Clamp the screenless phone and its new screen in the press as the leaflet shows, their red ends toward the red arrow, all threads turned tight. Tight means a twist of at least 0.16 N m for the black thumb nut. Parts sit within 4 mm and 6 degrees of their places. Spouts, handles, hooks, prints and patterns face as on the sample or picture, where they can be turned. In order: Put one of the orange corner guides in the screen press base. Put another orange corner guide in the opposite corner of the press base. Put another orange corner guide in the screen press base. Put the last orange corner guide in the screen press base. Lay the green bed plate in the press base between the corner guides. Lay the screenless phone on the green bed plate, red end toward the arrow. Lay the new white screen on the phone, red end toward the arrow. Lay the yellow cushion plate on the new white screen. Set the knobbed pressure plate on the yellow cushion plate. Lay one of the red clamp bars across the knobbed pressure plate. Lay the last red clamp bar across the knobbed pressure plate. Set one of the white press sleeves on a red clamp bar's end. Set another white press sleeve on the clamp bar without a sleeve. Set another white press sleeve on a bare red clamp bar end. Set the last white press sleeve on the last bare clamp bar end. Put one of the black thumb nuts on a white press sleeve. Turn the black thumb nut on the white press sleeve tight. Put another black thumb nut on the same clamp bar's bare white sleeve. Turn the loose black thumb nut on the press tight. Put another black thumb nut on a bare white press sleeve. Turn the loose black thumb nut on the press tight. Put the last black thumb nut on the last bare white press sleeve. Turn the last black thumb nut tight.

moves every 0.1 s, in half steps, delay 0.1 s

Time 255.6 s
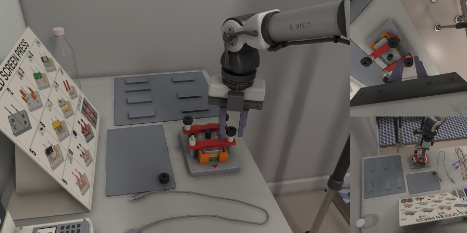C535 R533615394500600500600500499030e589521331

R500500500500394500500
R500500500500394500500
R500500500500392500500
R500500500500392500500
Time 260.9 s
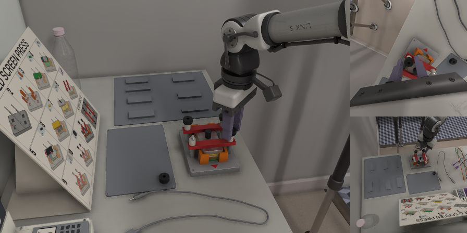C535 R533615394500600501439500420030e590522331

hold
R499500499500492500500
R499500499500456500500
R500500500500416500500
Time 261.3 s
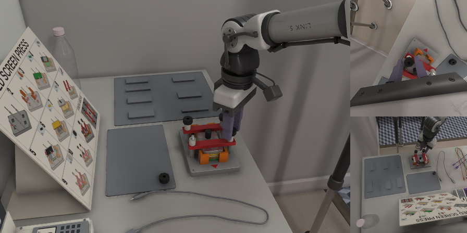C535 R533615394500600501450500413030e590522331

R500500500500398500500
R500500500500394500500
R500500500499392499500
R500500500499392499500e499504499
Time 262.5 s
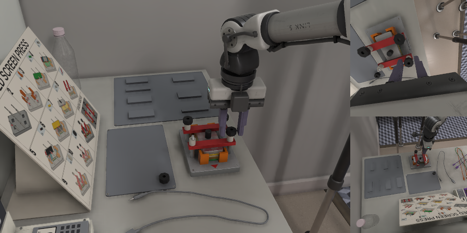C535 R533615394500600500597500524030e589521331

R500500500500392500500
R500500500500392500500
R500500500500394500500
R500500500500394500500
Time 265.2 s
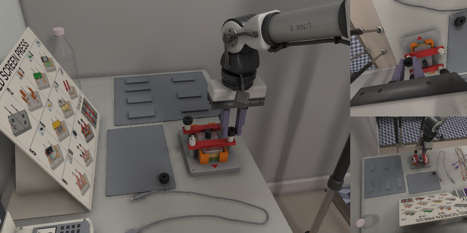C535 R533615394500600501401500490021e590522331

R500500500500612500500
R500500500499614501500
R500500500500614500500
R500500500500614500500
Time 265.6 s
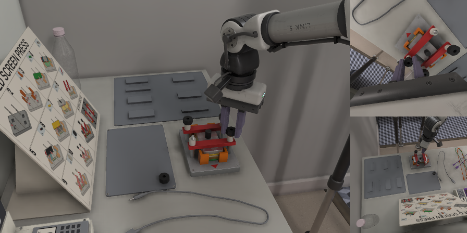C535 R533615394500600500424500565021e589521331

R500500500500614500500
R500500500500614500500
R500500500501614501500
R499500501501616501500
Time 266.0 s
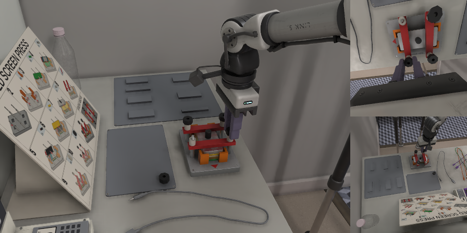C535 R533615393500600500497500600021e589521331

R499500501500616500500
R499500501500614500500e500508497
R499500501500614500500
R499500501500614500500
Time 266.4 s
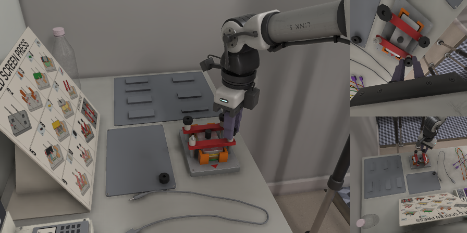C535 R533615393500600500573500569021e589522331

R500500503501614499500
R500500503501614499500
R500500503501614499500
R501500501501614499500
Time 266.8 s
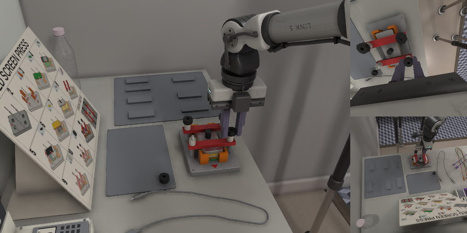C535 R533615393500600500600500492021e589521331

R501500501500614500500
R501500501500616500500
R501500501500616500500
R501500501500614500500
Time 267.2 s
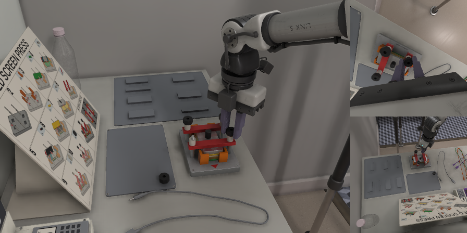C535 R533615393499600500552500414021e589521331

R501500501500614500500
R501500501500614500500
R501500501500614500500e500504500
R501500501500606500510
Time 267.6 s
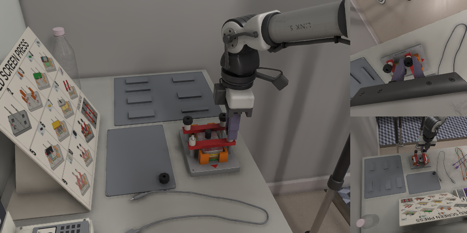C535 R533615393499600500482500402021e589521331

R501500501500568500509
R501500501500526500500
hold
R499500499500492500500
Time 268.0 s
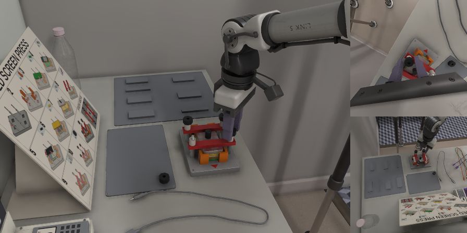C535 R533615394500600501444500417030e589521331

R499500499500456500500
R500500500500416500500
R500500500500398500500
R500500500500394500500
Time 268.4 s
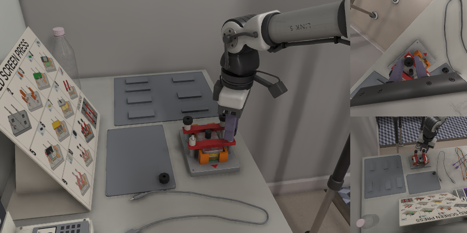C535 R533615394499600500491500400030e589521331

R500500500499392499500
R500500500500392500500e500508497
R500500500500392500500
R501500499500400500500
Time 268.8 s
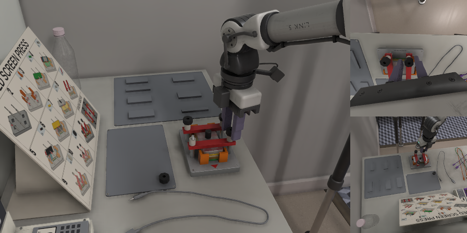C535 R533615394500600500556500417030e589522331

R500500500500436500500
R500500500
hold
R500500500500500500485
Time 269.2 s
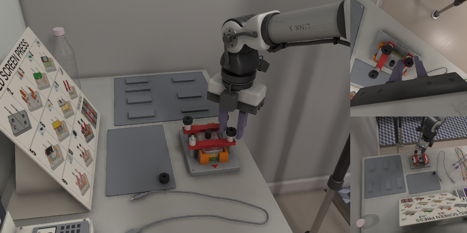C535 R533615394500600500583500444030e589522331

hold
hold
hold
hold
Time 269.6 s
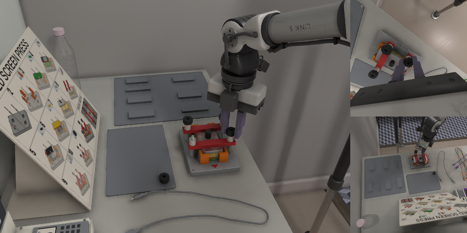C535 R533615394500600500583500445021e589522331

hold
R500500500500536500500
R500500500500570500490
R500500500500576500500
R500500500500564500500
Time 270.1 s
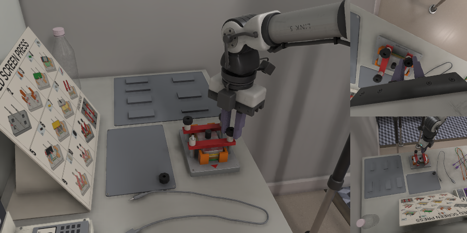C535 R533615393500600500562500421021e589522331

R500500500500550500500
R500500500500536500500
R500500500500520500500
hold
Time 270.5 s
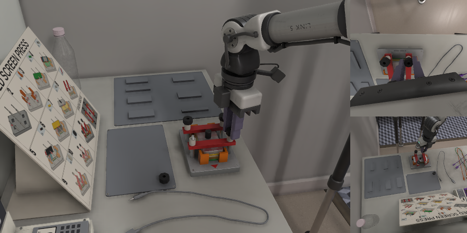C535 R533615393500600500534500406021e589521331

hold
R500500500500502500511
hold
hold
hold
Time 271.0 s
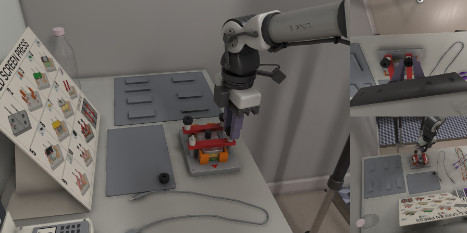C535 R533615393499600500533500406025e589521331

hold
hold
R500498500
R500486500
R497470500500496500504
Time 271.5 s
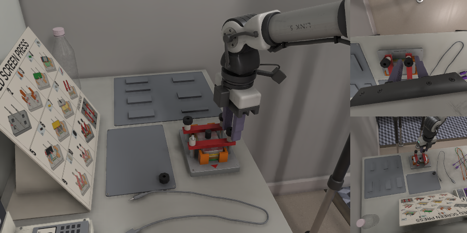C535 R533614393500600500532500405032e590521331

R483454493500472500500
R468448483500446500500
R455468476501424499500
R449494473501414499500
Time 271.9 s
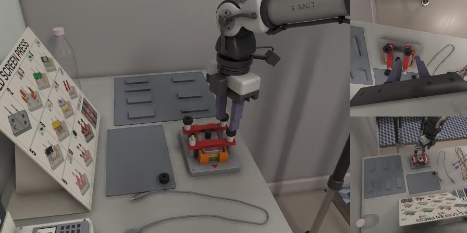C535 R528605390500600500563500422036e591516332

R446514473500410500500
R448522474500408500500
R448526474500408500500
R446526473499408501500
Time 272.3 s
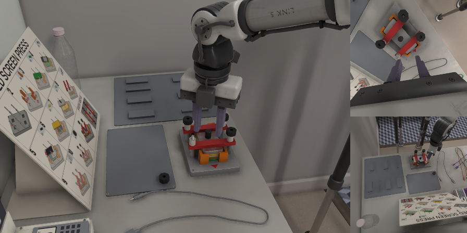C535 R516609385500600501598500478036e584518334

R446528473499408501500
R446528473500408500500
R449528473500410500500
R451528474500414500500
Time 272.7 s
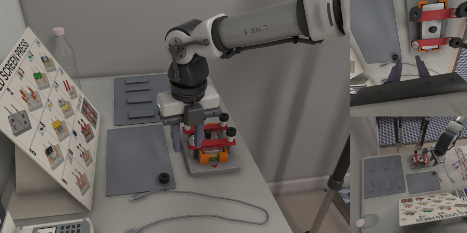C535 R505615379500600501590499544036e577521336

R455530476499420501500
R460532479499428501500
R470532484500448500500
R481528490500468500500
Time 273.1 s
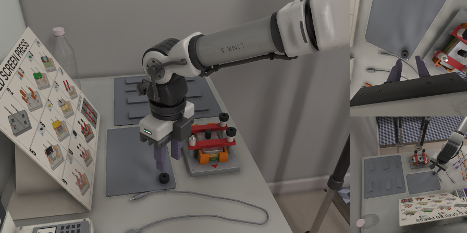C535 R497622374500600500557499582036e571525338

R492520497500484500500
R497510500
R499504499
R500502500
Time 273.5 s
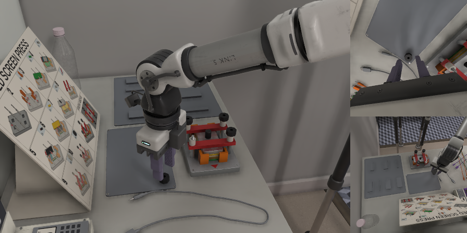C535 R496625374500600501551499586036e569527338

hold
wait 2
R500508500
R500516500499502501500
R500524500
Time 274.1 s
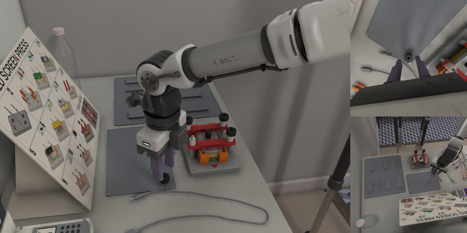C535 R496627374500600500551500586036e569528338

R500528500
R500524500
R499514501
R500506500
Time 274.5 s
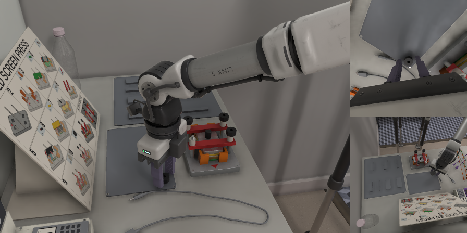C535 R496631374500600500552500586036e568530338

hold
hold
R500500500501500499479
hold
